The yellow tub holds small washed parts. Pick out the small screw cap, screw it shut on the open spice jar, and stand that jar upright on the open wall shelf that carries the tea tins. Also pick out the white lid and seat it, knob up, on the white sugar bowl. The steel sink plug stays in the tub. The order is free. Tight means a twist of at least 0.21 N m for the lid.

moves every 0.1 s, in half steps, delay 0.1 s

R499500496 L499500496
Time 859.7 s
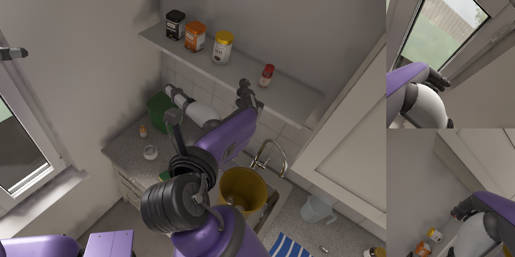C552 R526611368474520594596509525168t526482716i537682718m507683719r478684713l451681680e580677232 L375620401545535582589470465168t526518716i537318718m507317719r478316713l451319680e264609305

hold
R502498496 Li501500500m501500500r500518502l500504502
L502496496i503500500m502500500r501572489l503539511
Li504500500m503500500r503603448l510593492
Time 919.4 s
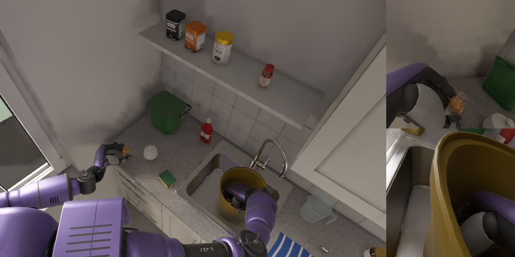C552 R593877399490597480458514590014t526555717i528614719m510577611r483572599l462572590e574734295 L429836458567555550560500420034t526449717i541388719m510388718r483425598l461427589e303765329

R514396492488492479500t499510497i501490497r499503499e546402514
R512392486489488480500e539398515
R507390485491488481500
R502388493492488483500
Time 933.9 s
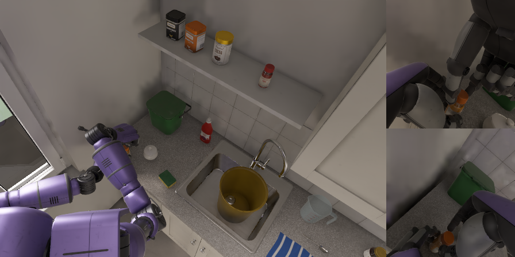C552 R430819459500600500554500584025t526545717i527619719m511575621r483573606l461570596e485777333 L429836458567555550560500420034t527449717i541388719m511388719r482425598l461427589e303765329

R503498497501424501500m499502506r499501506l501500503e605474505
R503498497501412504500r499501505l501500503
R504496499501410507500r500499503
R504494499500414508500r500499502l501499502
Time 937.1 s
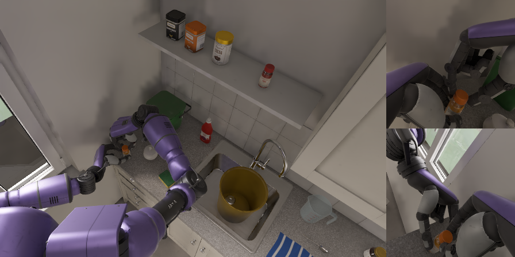C552 R430820459500600500400500506014t526552717i527610718m511576614r483572602l462571593e524744357 L429835458567555550560500420034t526449717i542389719m511388719r482425598l461427589e303765329

R500498497500534500500m500502497r500502498l500502498
R502498496501548501500
R502498496501556501500m500502498r500503499l500501499
R502498496503558500500
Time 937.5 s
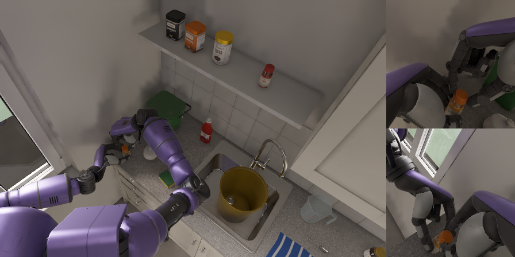C552 R430820459500600499404501529015t526552717i527610718m511578610r483573599l462573590e528746352 L429835458567555550560500420034t526449717i542389719m511388719r482425598l461427589e303765329

R499498496503558500500
R499498496503558500500
R499498496503556500500
R499498496501556499500
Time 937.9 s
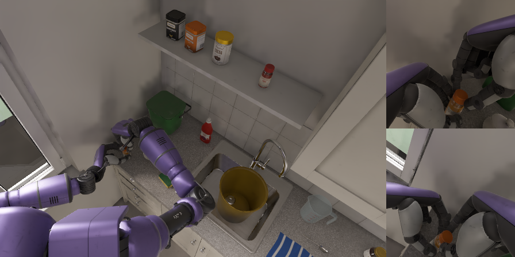C552 R431820459500600499427500569016t526552717i527610718m511579609r483575598l461573589e533752342 L429835458567555550560500420034t527449717i542389719m511388719r482425598l461427589e303765329

R497498497501558499500
R496498496502558496500
R496498496500556494500
R496498498500556494500
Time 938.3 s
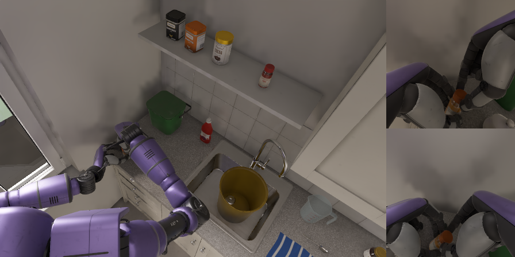C552 R431820459498600500465499594016t525552717i527610718m511579609r483575598l461573589e526761335 L429836458567555550560500420034t527449717i542388719m511388719r482425598l461427589e303765329

R496498498499556496500
R496498498499558496500
R494498497499558493500
R494498497499558493500
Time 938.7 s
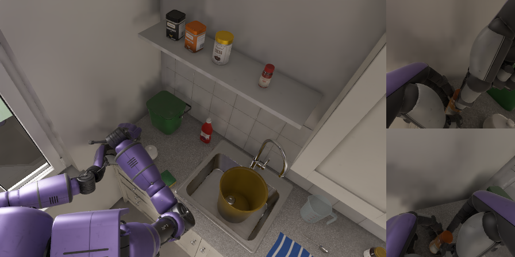C552 R431820459497600500509500600016t524552717i527610718m511579609r483575598l461573589e511770332 L429836458567555550560499420034t527448717i542388719m511388719r482425598l461427589e303765329

R494498497497554494500e397508540
R494498497497542494500
R496498498497528494500
R497496497497514494500
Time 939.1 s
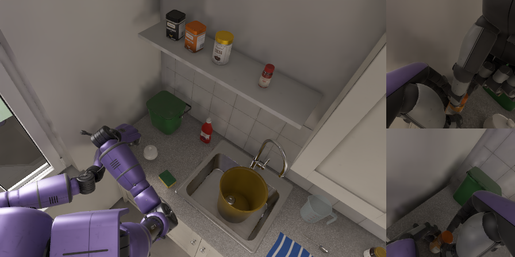C552 R430820459498600501547500588016t524552717i527610718m511579609r483575598l461573589e494775334 L428836458567555549560499420034t528448717i542388719m511388719r482425598l461427589e303765329

Rt507533489r499501499
hold
R499498499
Rt504520495i503481495
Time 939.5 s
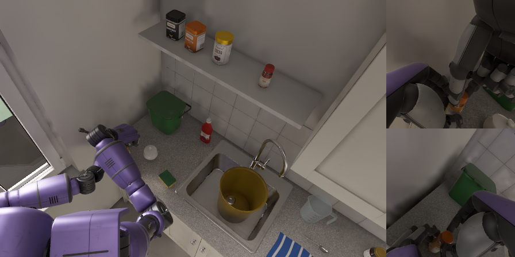C552 R430820459500600501553499585016t524552717i527610718m511579609r482575598l461573589e491775335 L429836458567555549560499420034t528448717i542388719m511388719r482425598l461427589e303765329

Rt500503499i500497499 Li496522493
Rt500499500i500501500
Rt500498500i500502500
Rt500497500i500503500
Rt501497500i500503500
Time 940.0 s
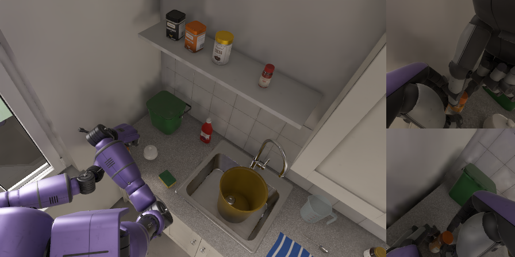C552 R430820459500600500552499585020t523550717i527612719m511579609r482576598l461573589e490775335 L429836458567555550560499420034t527449717i542388719m511388719r482425598l461427589e303765329

Ri500503500
Rt501498500m500499503r500499503l500499503
R500498497500494500500t502496500i500505500m500498508r501497507l500497506
R500498497500482500500i500505500m500500509r501494508l501496510
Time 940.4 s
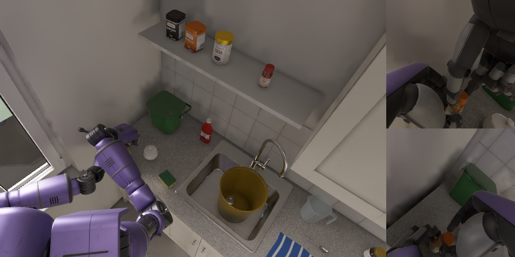C552 R430820459500600500552500585025t524546717i527616719m511578611r482575599l461573591e491775336 L429836458567555550560500420034t527449717i542388719m511388719r482425598l461427589e303765329

R500498497500472500500t502497501m500498512r501497510l501498505
R500498497501468501500i500502501m499501508r500500507l502497506
R501498499500466503500m499502506r499500507l502498505
R501496499500460503500m500500504e552478511
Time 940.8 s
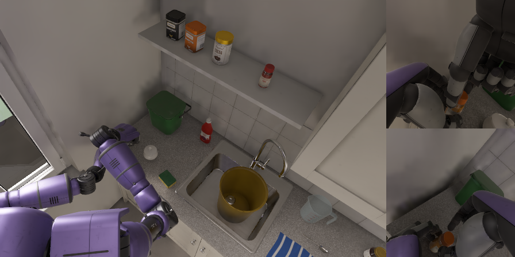C552 R430820459501600500533500595031t526543718i527622719m511577623r483571611l462568599e500773334 L429836458567555550560500420034t527449717i542388719m511388719r482425598l461427589e303765329

R503496500500448503500m500500504r499500503l501500503
R504496499501428504500r500500502l500501502
R503496497500418506500m500500503
R504494499501422507500m500499502
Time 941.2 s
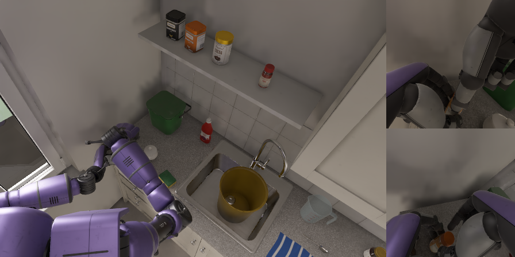C552 R430820459503600499495501600031t526543718i527622720m511577627r482571615l463568603e514768335 L429836458567555550560500420034t527449717i542388719m511388719r482425598l461427589e303765329

R503494500501428507500m500499502
R503494500501438507500
R504494499500450508500t500504500i499496500
R502496496500470508500t500512500i500488500
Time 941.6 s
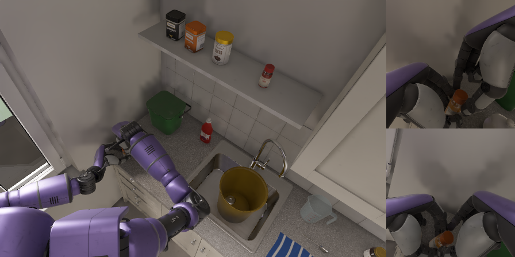C552 R430820459504600500442502581030t526543718i527622720m511576629r483570615l462568604e529755340 L429836458567555550560500420034t527449717i542388719m511388719r482425598l461427589e303765329

R500496497501490507500t500513500i501486500
Rt500503499i500496499
Rt501509497i501491497m500500497r500500497l501501498
Rt502523492i503479492m500499494r500500495l501501495
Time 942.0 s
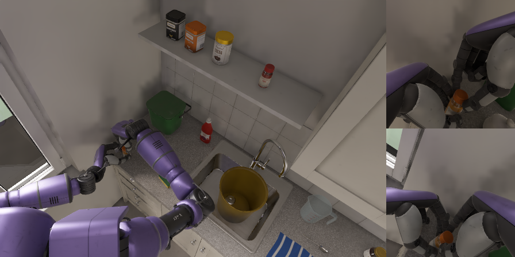C552 R430820459501600500431500572017t526551718i527612720m511576630r483570615l462568604e532752341 L429836458567555550560500420034t527449717i542388719m511388718r482425598l461427589e303765329

Rt503535489i505469489m500499494r500500495
Rt503533489m500500494r500500495l501501496
Rt503534489i505469489m500500494r500501495l501501496
Rm500500495r500501495l501501496
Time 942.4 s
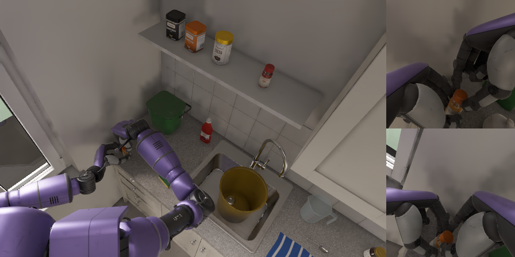C552 R430820459500600500431500573014t526552717i527610719m511576623r483570610l463569599e532753341 L429835458567555550560500420034t527449717i542388719m511388718r482425598l461427589e303765329

Rm500500495r500501495l501501496
Rm500500495r500501495l500501496
R499496499500508500500m500500495r499501495l500501496
R499496499500518500500m500501495r499501496l500501496
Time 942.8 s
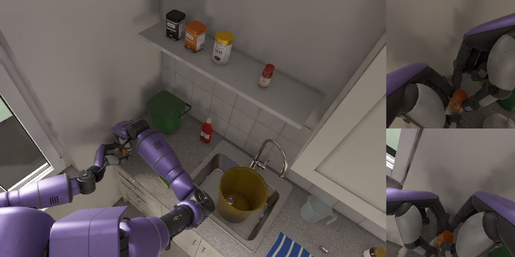C552 R430820459500600500431500573014t526552717i527610719m512576616r483571604l463571594e532753341 L429836458567555550560500420034t527449717i542388719m511388718r482425598l461427589e303765329

R499496496500530500500t504534489m500501496r499502497l500501497
R499496496500540500500m500502497r500502498l500501498
R497496497501544499500
R499496499501544499500t506534489r500503498
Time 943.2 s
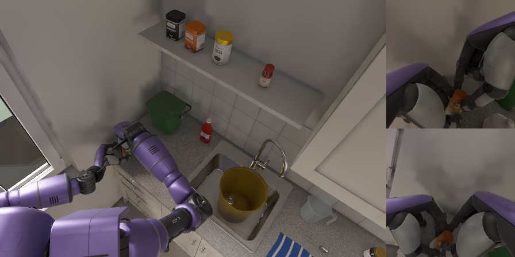C552 R430820459499600499449500586015t524553717i527610719m512578611r482573599l462573590e530757338 L429835458567555550560500420034t527448717i542388719m511388719r482425598l461427589e303765329

R497496497500544497500
R499496499499544496500
R497496497499546496500e427524520
R497496497500546494500t511534489
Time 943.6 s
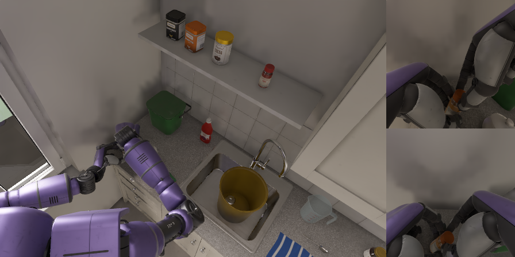C552 R430820459498600500480500598015t521553717i528610719m512579610r483575598l462573589e521765333 L429835458567555549559500419034t527448717i542388719m511388719r482425598l461427589e303765329

R499496499500538494500
R497496497499528496500
R499496499499518496500t514534489
hold
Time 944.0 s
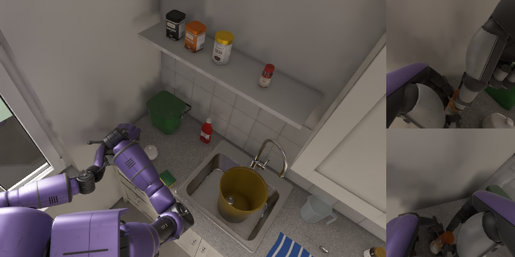C552 R430820459498600501508499600015t520553717i528610719m512579610r483575598l462573589e512770333 L429835457568555549559499419034t526448717i542388719m511387719r482425598l461427589e303765329

hold
hold
Rt515534489 Lt504474492i497519494m499512495
Lt501489497i499508498m500505498
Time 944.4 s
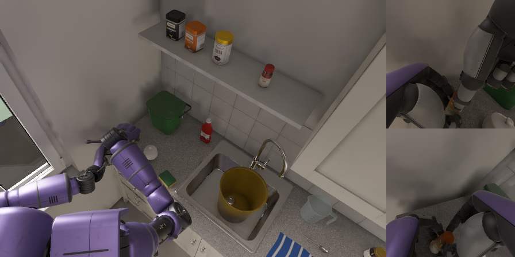C552 R430820459500600501510499599015t521553717i528610719m512579610r483575598l462573589e510770333 L429835458568555549559499419034t526448717i542388719m511387719r482425598l461427589e302765329

Lt500501500i500499500m500499500l500500501
Lt500502500i500498500m500498500l500500501
Lt500503501i500498500m500497500l501500500
Rt504534489i504470490 Lt500504500i500496500m500497500l501500500
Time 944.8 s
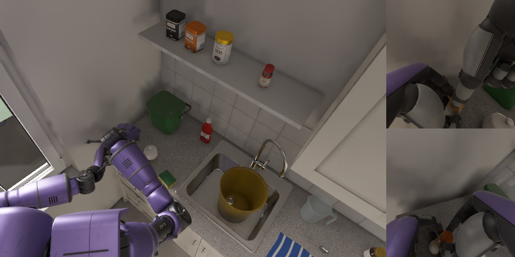C552 R430820459500600501510499599015t531553717i527610719m512579610r483575598l462573589e510770333 L429836458567555549559500419038t525449717i542386720m511385719r482425598l461427589e303765329

Lt501509501i499492500m500492500r500503506l502503504
Rt500533489 Lt501508500r500502506l501502506
Lm500496500r501503512l501503510
Ll500501506
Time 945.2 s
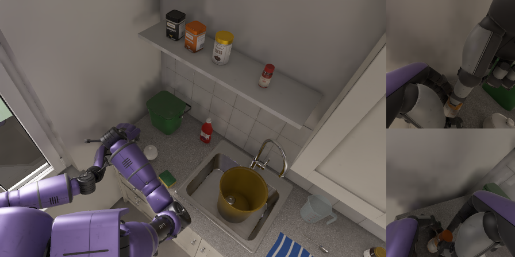C552 R430820459500600500511500599015t533554717i527611719m512578610r483575598l462573589e509770334 L429836458567555550560500420053t526457718i542378720m511377719r482427602l462429593e303765329

R500496497 Lt500502500i500498500m500499500r500500506l500500505
R503486497t499532490i505468489 L490488490t500509500i500492500m500492500r499500504l501500503
R507470499 L478476480r499500504l501500503
R518448499500498500500 L465464472e455498505
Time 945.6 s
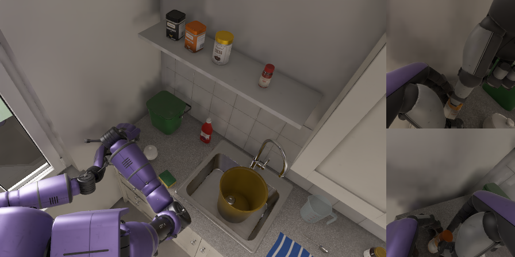C552 R430819459500600500511500599015t532554717i527611719m512578610r483575598l462573589e510770334 L428835457567555550560500420060t526461717i542374720m511374719r483428611l461430600e302765328

R527432496503496500500 L461454468501502499500m500499500r500501502l501501502e442496506
R541418494504496502500 L457450467r500501502e438496504
R553412488504496502500 L458448465e439494503
R561410486506494503500 L462450469l501501501e448492503
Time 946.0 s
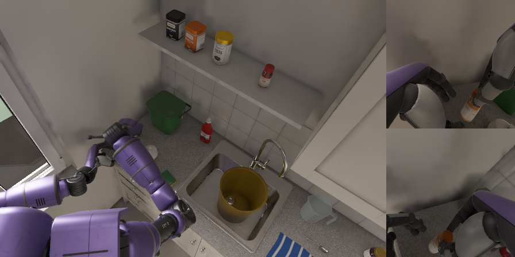C552 R436806459500600503509497600015t530554717i527611719m512578610r483575598l462573589e516767335 L419826451566555550560500420072t526467717i542369720m511369719r482429615l462431603e288767327

R565414482507494502500t500532489 L468454472e456492503
R571418479508494503500 L474464478e463492505
R574422476508494503500 L481470483e473492506
R578424475508494503500 L489480488e487492507
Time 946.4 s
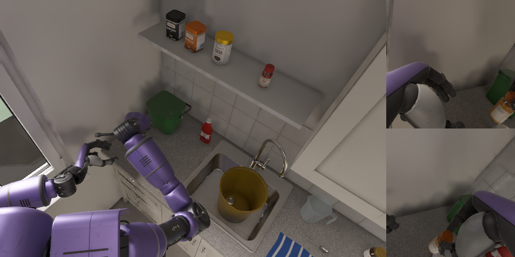C552 R449787456497599511505490599015t529554717i527611719m512578610r483575598l462573589e531761330 L412816445567555550560500420072t526468717i542369720m511369719r482430616l463432604e277766326

R580426473508494503500
R581428472508494503500
R581430472508494503500
R581428472508494503500t500532489i506467488
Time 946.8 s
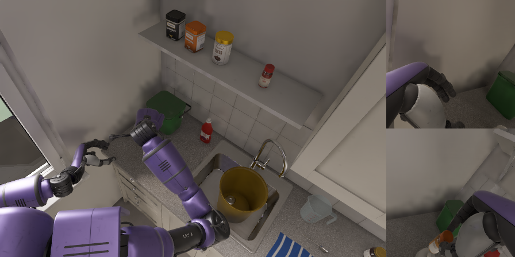C552 R467769451493598520499480598015t529554717i527611719m512578610r483575598l462573589e554750316 L410814444567555550559500420072t526468717i542369720m511369719r482430616l463432604e274766325

R580426473508494503500e563446470
R578424475507496502500e559444474
R578422478507498502500
R577420479504498502500
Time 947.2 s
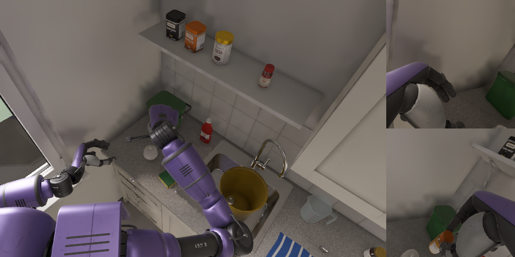C552 R482755447490596526495473596015t526554717i527611719m512578610r483575598l462573589e566740306 L410814444567555550559500420072t526468717i542369720m511369719r482430616l463432604e274766325

R575420480503498500500
R573418483503498500500
R571416485
R567414486500500500500
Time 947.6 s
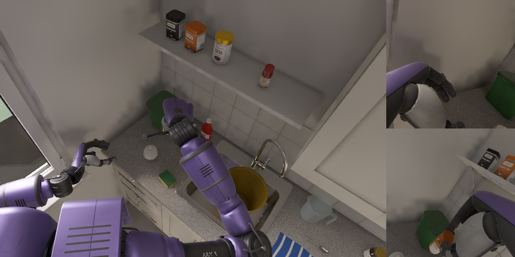C552 R497737444487594531493468595015t526554717i528611719m512578610r483575598l462573589e577729296 L410814444567555550559500420072t526468717i542369720m511369719r482430616l463432604e274766325

R564410489
R560408490
R557406493
R554404496496502498500
